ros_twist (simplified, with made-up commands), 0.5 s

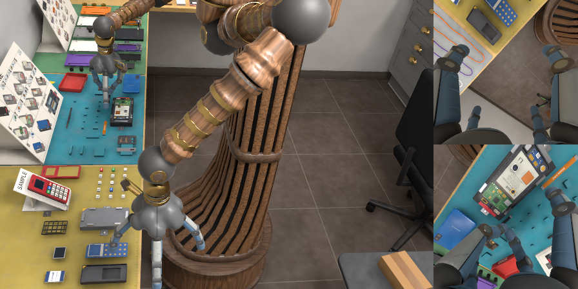R 474 -213 892, 1 1 -100, 100 1 1, 0, tips 0 -7 179, 115 0 177, 0 9 180, -117 0 177. L 262 686 1020, 0 0 -100, 0 -100 0, 195, tips 0 110 179, 110 0 179, 0 -110 179, -110 0 179. Base. Camera 255 1367 1937, -13 -76 -64, -99 9 9

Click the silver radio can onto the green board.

right_twist: {linear: {x: -0.062, y: 0.041, z: 0.001}, angular: {x: 0.02, y: 0.01, z: 0.00}}
right_gripper: {position: 0.000}
right_thumb: {thumb_x: 0.000, thumb_y: 0.000, thumb_z: 0.000}
right_index: {index_x: 0.000, index_y: 0.000, index_z: 0.000}
right_middle: {middle_x: 0.000, middle_y: 0.000, middle_z: 0.000}
right_ring: {ring_x: 0.000, ring_y: 0.000, ring_z: 0.000}
left_twist: {linear: {x: 0.000, y: 0.000, z: 0.000}, angular: {x: 0.00, y: 0.00, z: 0.00}}
left_gripper: {position: 0.195}
left_thumb: {thumb_x: 0.000, thumb_y: 0.000, thumb_z: 0.000}
left_index: {index_x: 0.000, index_y: 0.000, index_z: 0.000}
left_middle: {middle_x: 0.000, middle_y: 0.000, middle_z: 0.000}
left_ring: {ring_x: 0.000, ring_y: 0.000, ring_z: 0.000}
cmd_vel: {linear: {x: 0.000, y: 0.000}, angular: {z: 0.000}}
